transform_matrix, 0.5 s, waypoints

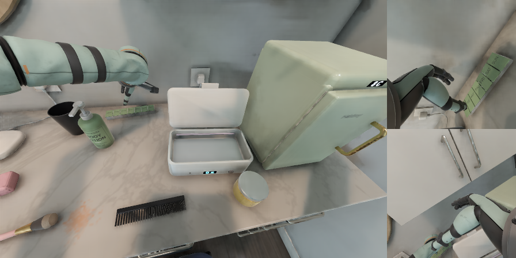R 473 -111 434, 56 78 -27, 80 -60 -6, 81, tips 13 -10 103, 18 89 104, 3 90 105. L 724 150 94, 3 45 -89, -99 -13 -10, 54, tips 13 -5 105, 18 -73 106, 4 -72 105. Camera 250 -18 388, 67 -16 -73, -18 -98 6
right matrix: 0.211 0.798 0.565 0.473 0.185 -0.600 0.779 -0.111 0.960 -0.060 -0.274 0.434; gripper: 0.081; thumb: 0.013 -0.010 0.103; index: 0.018 0.089 0.104; middle: 0.003 0.090 0.105
left matrix: 0.167 -0.985 0.033 0.724 -0.883 -0.134 0.450 0.150 -0.439 -0.105 -0.892 0.094; gripper: 0.054; thumb: 0.013 -0.005 0.105; index: 0.018 -0.073 0.106; middle: 0.004 -0.072 0.105

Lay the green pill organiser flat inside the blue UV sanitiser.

right matrix: 0.209 0.798 0.565 0.472 0.185 -0.600 0.778 -0.111 0.960 -0.058 -0.273 0.434
left matrix: 0.158 -0.987 0.035 0.728 -0.888 -0.127 0.442 0.149 -0.432 -0.101 -0.896 0.041; gripper: 0.044; thumb: 0.013 -0.007 0.105; index: 0.018 -0.071 0.106; middle: 0.004 -0.071 0.106
